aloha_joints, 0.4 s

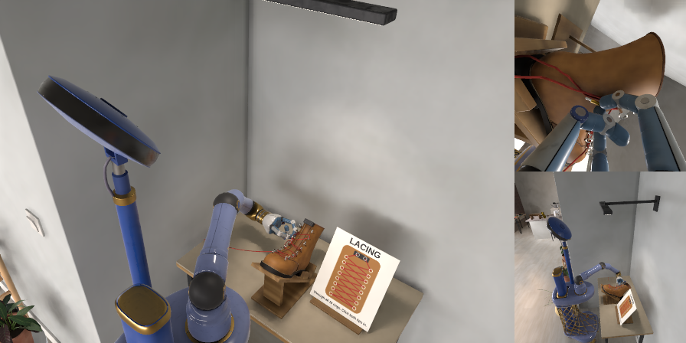R joints -33 74 -11 63 -56 102 138, 566 14 979, -5 -100 -7, 0 -7 100, 13, tips 0 27 98, 9 3 134, -7 3 132. Torso joints 583. Base. Camera -517 -618 2174, 65 50 -57, 62 -79 2
[-0.570, 1.287, -0.188, 1.101, -0.985, 1.784, 2.408, 0.09, 0.000, 0.027, 0.098, 0.009, 0.003, 0.134, -0.007, 0.003, 0.132, 0.583, 0.000, 0.000, 0.000]

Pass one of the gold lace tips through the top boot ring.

[-0.569, 1.231, -0.173, 1.162, -0.976, 1.736, 2.428, 0.00, 0.000, 0.027, 0.098, 0.006, 0.002, 0.132, -0.003, 0.002, 0.130, 0.583, 0.000, 0.000, 0.000]
